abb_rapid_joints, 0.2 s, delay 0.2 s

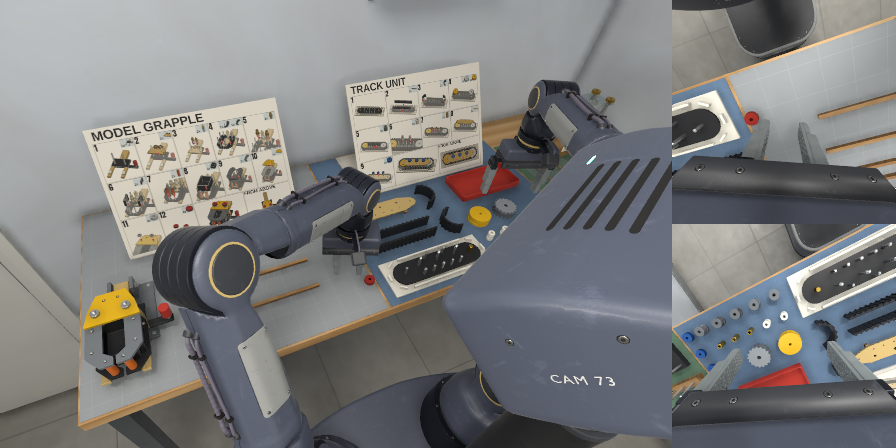R joints 0 12 -28 77 -12 83 -7, 410 -454 161, 0 0 -100, 34 94 0, 110. L joints -22 37 27 92 -31 73 38, 395 -37 75, 0 0 -100, 39 92 0, 37. Torso joints 411. Base. Camera -43 204 749, 61 -29 -73, -39 -92 4
T_ROB_R: MoveAbsJ [-0.2,12.1,-28.3,76.5,-12.0,83.5,-6.7], vmax, fine, tool0;
T_ROB_R: g_MoveTo 110.0;
T_ROB_L: MoveAbsJ [-22.0,36.8,27.3,92.2,-31.1,73.0,38.0], vmax, fine, tool0;
T_ROB_L: g_MoveTo 36.6;
Set_torso [410.8];
Set_base [0.0,0.0,0.0];

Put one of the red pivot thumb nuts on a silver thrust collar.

T_ROB_L: MoveAbsJ [-27.6,45.7,27.2,88.3,-34.0,70.1,37.5], vmax, fine, tool0;
Set_base [-0.1,-0.2,0.0];
